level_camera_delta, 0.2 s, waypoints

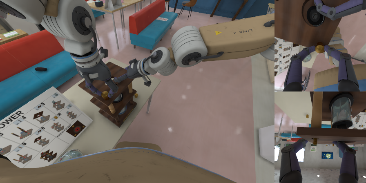R -76 327 343, -65 62 44, -56 0 -83, 62, tips 0 -40 146, 0 38 146. L -121 297 203, 0 100 0, 98 0 -19, 21, tips 0 18 145, 0 -20 145. Base. Head 4 54. Camera 634, 0 81 58, 100 0 0

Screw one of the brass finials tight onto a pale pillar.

R500500500500500500485t500525495i500463489 L499504498500557500485t500479490i500531485 B500500500 E500500
